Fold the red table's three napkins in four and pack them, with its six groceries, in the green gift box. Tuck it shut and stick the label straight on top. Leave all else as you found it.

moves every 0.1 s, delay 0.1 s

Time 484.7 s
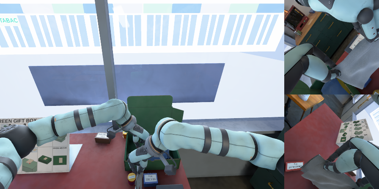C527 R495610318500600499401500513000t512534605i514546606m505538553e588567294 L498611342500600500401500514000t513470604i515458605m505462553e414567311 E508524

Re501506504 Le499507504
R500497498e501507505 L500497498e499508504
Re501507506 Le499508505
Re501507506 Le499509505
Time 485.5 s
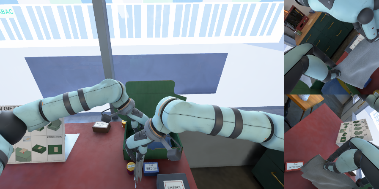C530 R494593311500600500401500513000t512534605i514546606m505538553e588556292 L497593335500600500401500513000t513470604i515458605m505462553e411557307 E508524

Re500508506 Le500510506
Re500509506 Le501510506
Re500509506 Le501510506
Re500508506 Le501510506
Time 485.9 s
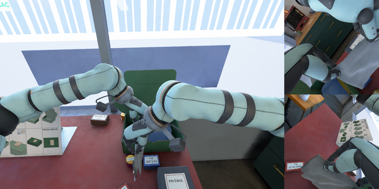C532 R493583306500600499401500513000t512534605i514546606m505538553e587549289 L497583330500600500401500514000t513470604i515458605m505462553e410551304 E508524

Re500509506 Le501511506
Re500509506 Le501511506
Re500509506 L500499499e501511506
Re500509506 Le502511507
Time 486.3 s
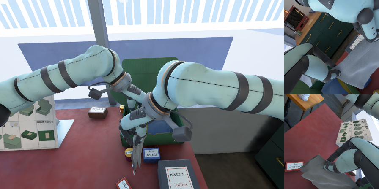C534 R493573300500600500401500513000t512534605i514546606m505538553e586542286 L496573325500600500401500513000t513470604i515458605m505462553e409545301 E508524

Re499510507 Le502511507
R501500499e499511506 Le502511507
Re499508505 L501499499e503510506
Le502507504
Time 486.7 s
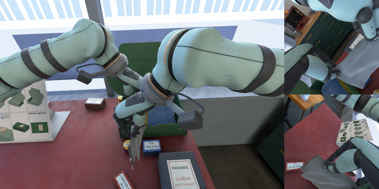C537 R492562294500600499401500513000t512534605i514546606m505538553e585534283 L495562319500600500401500513000t513470604i515458605m505462553e408539297 E508524

L500500498
R500499498e499505502 Le502504503
hold
hold
